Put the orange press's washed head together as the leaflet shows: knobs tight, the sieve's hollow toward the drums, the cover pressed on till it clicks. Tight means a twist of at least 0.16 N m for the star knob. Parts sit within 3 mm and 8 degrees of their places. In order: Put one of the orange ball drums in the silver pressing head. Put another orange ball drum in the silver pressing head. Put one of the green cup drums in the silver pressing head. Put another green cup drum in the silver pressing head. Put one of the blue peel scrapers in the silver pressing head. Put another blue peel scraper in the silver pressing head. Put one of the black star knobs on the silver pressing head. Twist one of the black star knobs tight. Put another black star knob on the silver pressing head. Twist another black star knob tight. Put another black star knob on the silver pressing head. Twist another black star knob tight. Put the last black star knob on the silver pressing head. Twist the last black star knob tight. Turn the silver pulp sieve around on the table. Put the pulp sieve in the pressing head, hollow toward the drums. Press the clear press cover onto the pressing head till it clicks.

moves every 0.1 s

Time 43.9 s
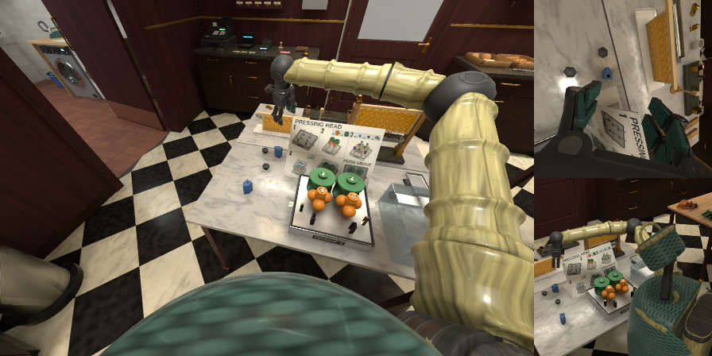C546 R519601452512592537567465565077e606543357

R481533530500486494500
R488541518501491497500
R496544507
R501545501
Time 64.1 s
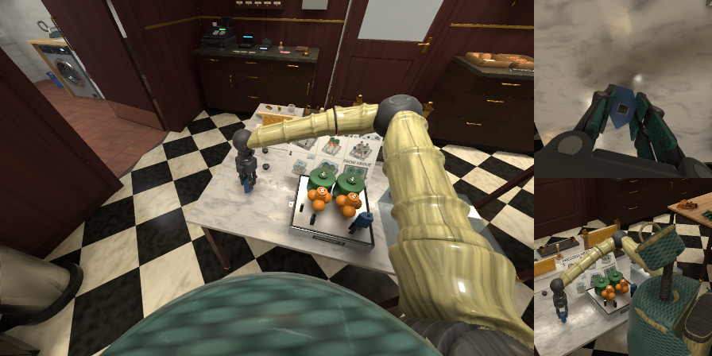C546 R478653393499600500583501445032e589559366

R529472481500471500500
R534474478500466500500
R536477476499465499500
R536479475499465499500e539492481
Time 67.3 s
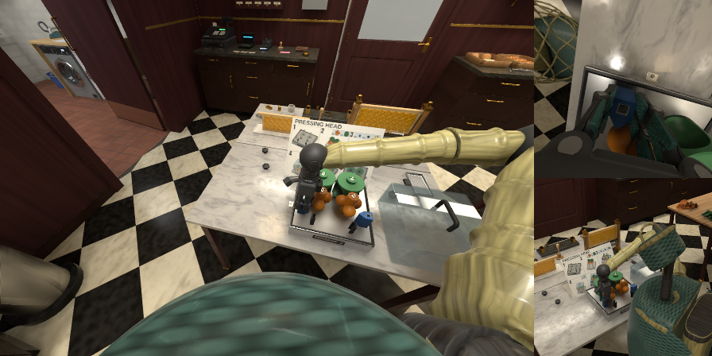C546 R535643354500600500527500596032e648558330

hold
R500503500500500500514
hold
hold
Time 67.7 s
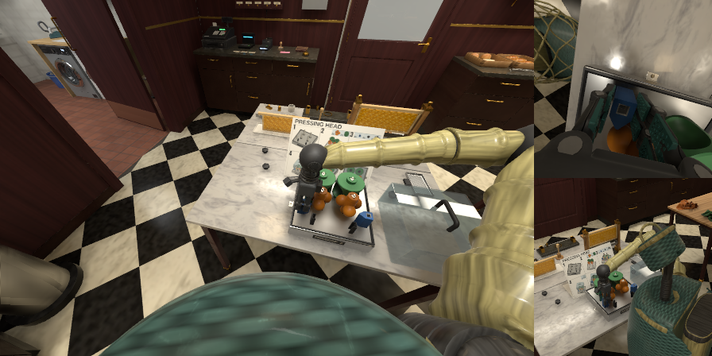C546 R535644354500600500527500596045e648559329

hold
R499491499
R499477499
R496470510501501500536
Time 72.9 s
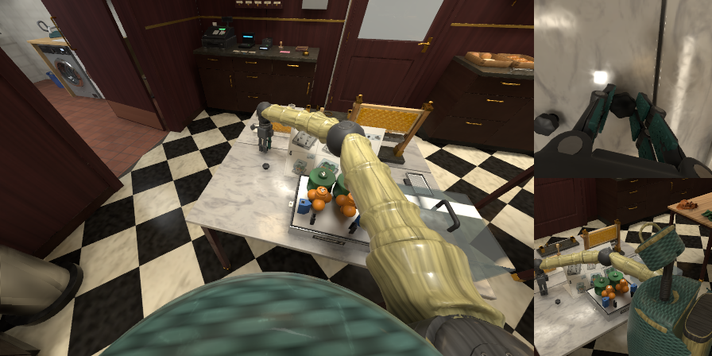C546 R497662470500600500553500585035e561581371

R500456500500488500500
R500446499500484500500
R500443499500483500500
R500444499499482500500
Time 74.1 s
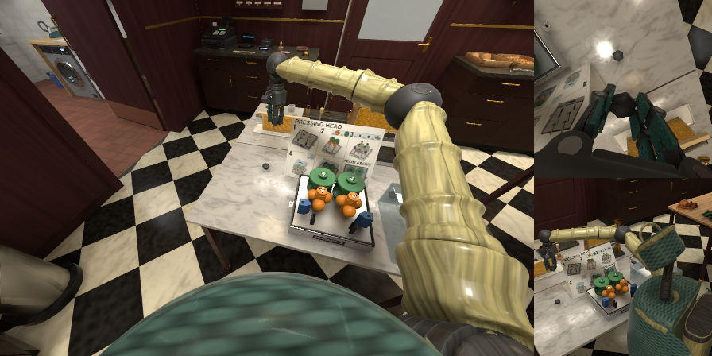C546 R512608449500600502445499583035e592551364

R533506455498466499500
R533509454498466499500
R532510454499467500500
R533510454499467500500
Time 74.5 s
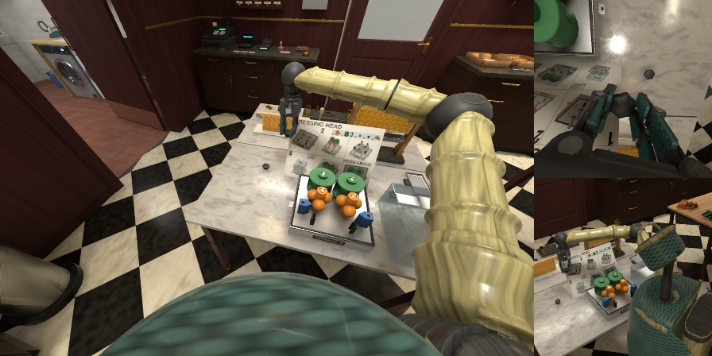C546 R526611429500600502411499545035e616553354

R534509454498466500500
R533510454498466500500e544510471
R533510453499467500500e543511469
R533510453499467499500e540510468
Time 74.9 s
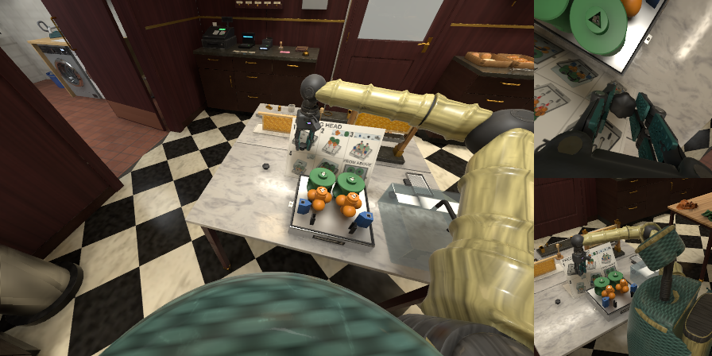C546 R541615409500600501400500495035e636557341

R533509454499466499500e540509465
R532510455499467500500e537510464
R529509459499470500500e533508465
R525508463499474500500e528508468
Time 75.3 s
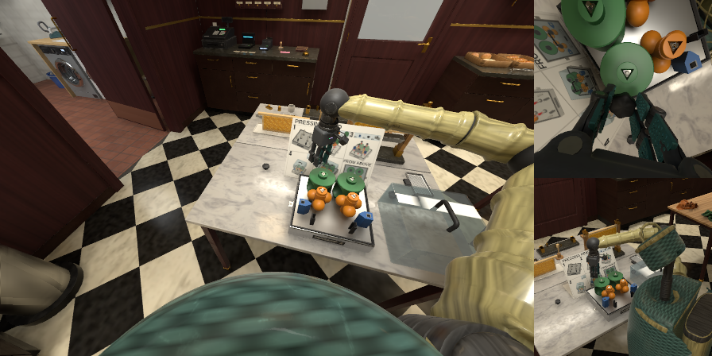C546 R554619390499600501414500449035e652561325

R519505472499480500500
R513504481499486499500
R507502490499493499500
hold
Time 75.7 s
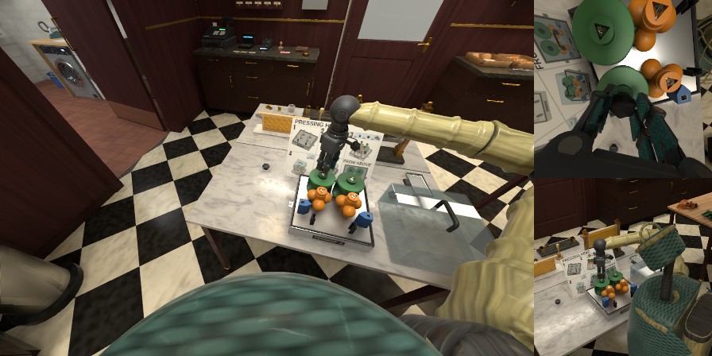C546 R559620383500600500424500435035e659563317

hold
R499500500500500500500
R499501500
R500504500
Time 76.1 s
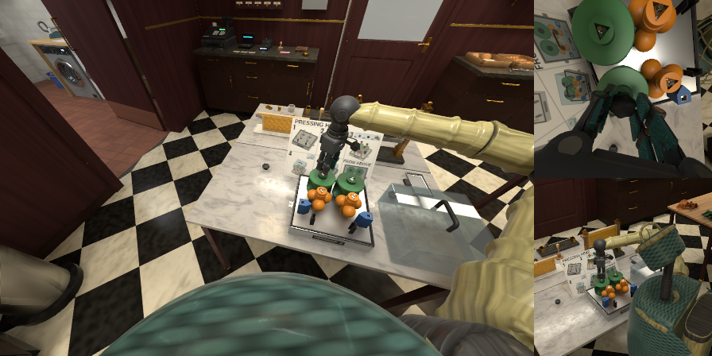C546 R559621383500600500424500435035e659563317

R500508500
R500508500
R499506500
R499504499
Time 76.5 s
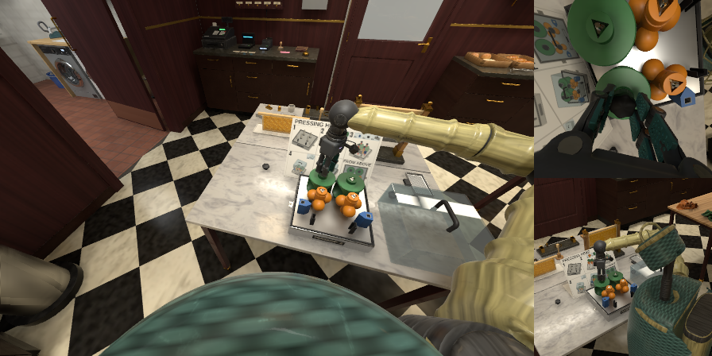C546 R559624383500600500424500435036e659564317

R500504500500501500500
R500503500500506500500
R499503500500514500500
R499503500500529500500
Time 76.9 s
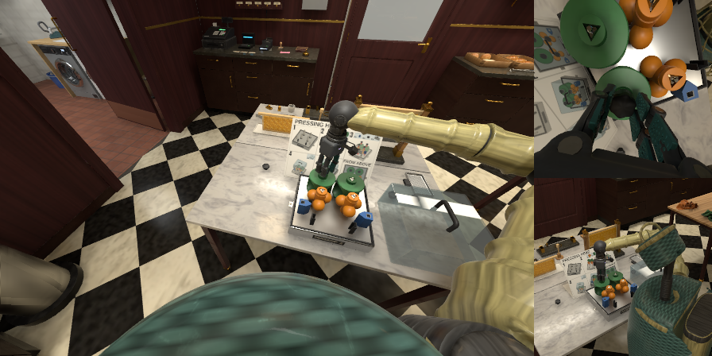C546 R559624383500600500415500448036e659564317

R499503500500542500500e499503501
R499503500500548500500
R500503500500550500500
R500503500500550500500
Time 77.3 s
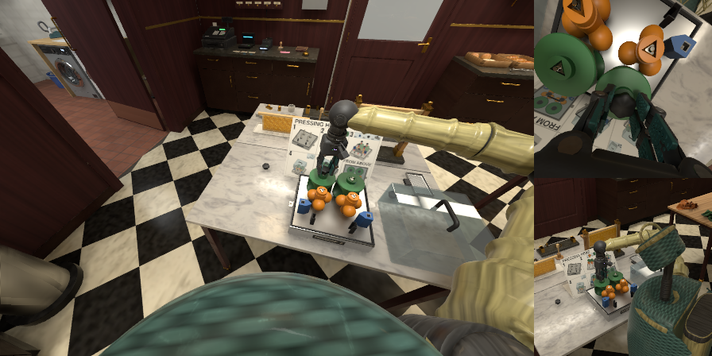C546 R559624383500600500402500518035e659563317

R500503500500550500500e499503501
R500503500500549500500
R500503501500549500500
R500503501500550500500
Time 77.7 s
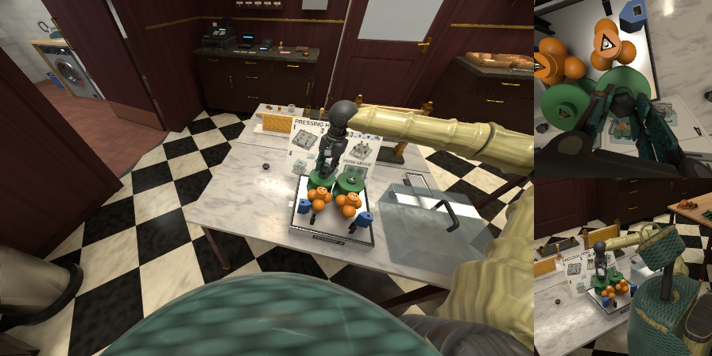C546 R559624383500600500440500580035e659563317

R500503501500550500500e499501501
R500503500500550500500
R500502500500550500500
R500502500500550500500e500501500
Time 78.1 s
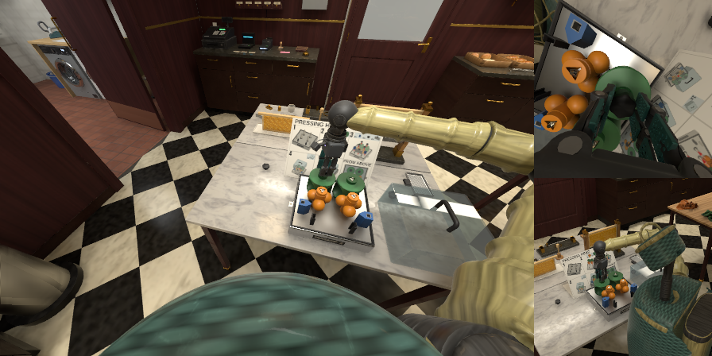C546 R559624383500600500511500599035e658562317

R500502500500550500500
R501502500500550500500
R501502500500550500500
R501502500500551500500e501501499
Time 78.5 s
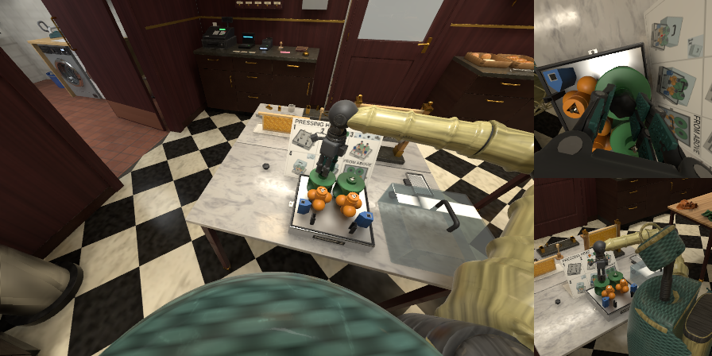C546 R559624383500600500577500564035e658561317

R501502500500550500500
R501502500500550500500
R501502500500550500500e501501499
R500502499500550500500
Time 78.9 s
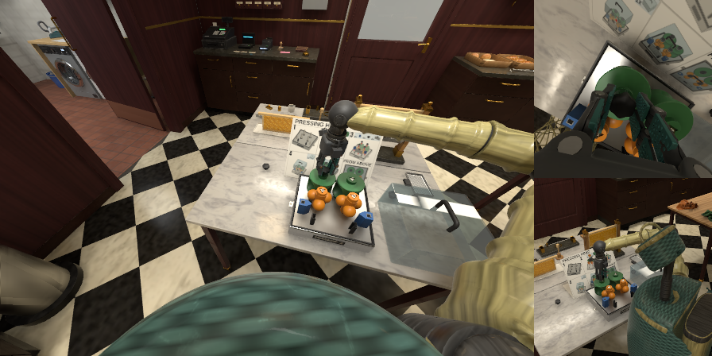C546 R559624383500600500600500494035e658561317

R500502499500549500500
R500502499500549500500e501501499
R500502499500550500500
R500502499500550500500
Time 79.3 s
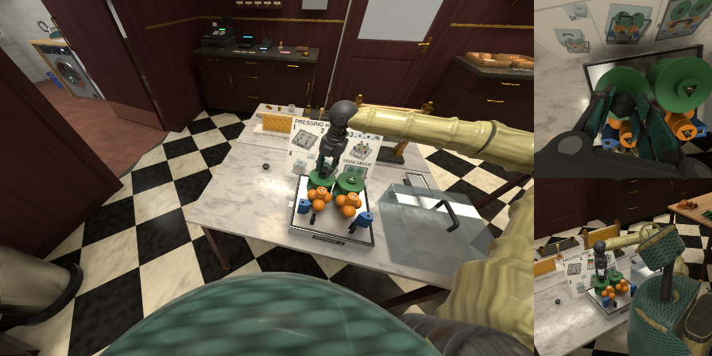C546 R559624383500600500569500427035e658561317

R500502499500549500500e501500499
R500502499500546500500
R500502499500532500500
R500502499500514500500
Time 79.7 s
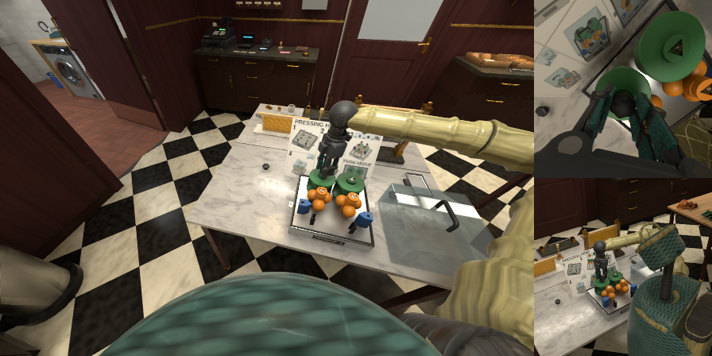C546 R559625383500600500520500402035e658560317

hold
hold
R500502499500500500514
hold
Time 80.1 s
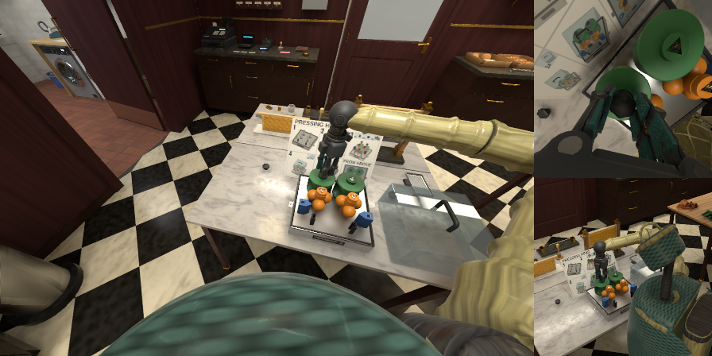C546 R559625383500600500519500402040e658560317

hold
hold
R499499500500494500500
R499499500500477500500
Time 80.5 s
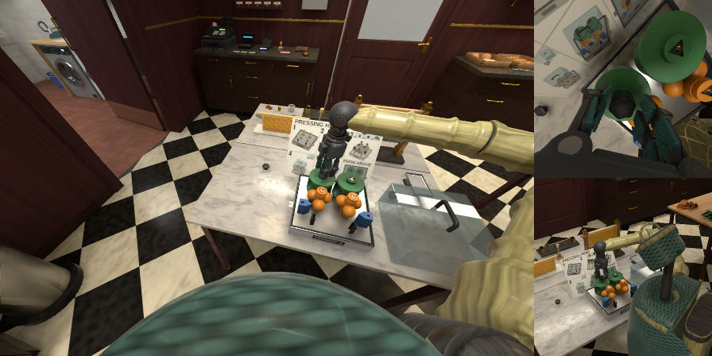C546 R559625383500600500528500404050e658560317

R499498500500461500500e501504500
R499499500500453500500
R500500500501451500500
R500499500501451500500
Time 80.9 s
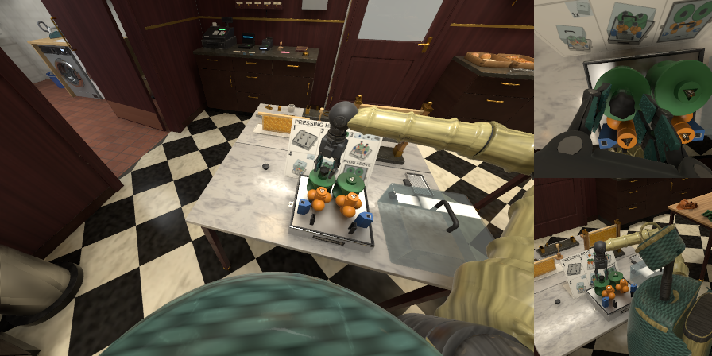C546 R559625383500600500584500446050e659561317

R499499500500451500500e499502501
R499500500500451500500
R499500500500450500500
R499499500500450500500e501502500
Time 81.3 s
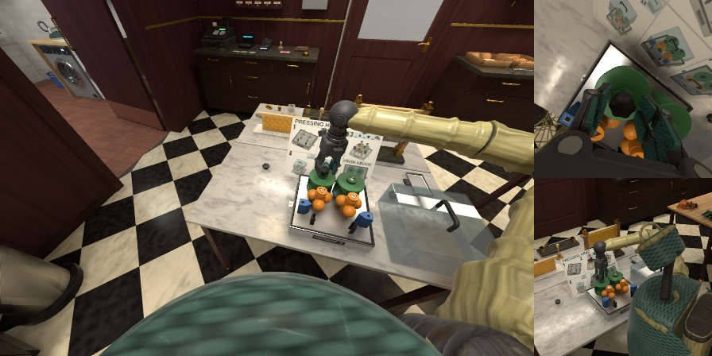C546 R559624383500600500598500519050e658561317

R499500500500451500500
R500500500500451500500
R500500500500450500500
R499499499500451500500e499503501
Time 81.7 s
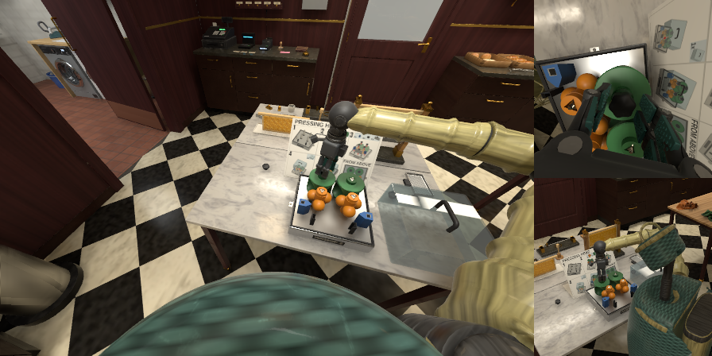C546 R559625383500600500558500581050e658562317

R499499499500451500500
R499500500500450500500
R500500500501451500500e501502499
R499500500501450500500
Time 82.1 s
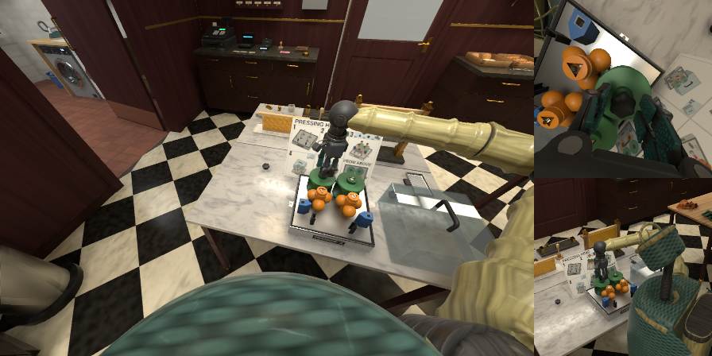C546 R559624383500600501486499599050e659562317

R500500499500450500500
R500500500500451499500e499501501
R499500500500451499500
R499500499500451500500
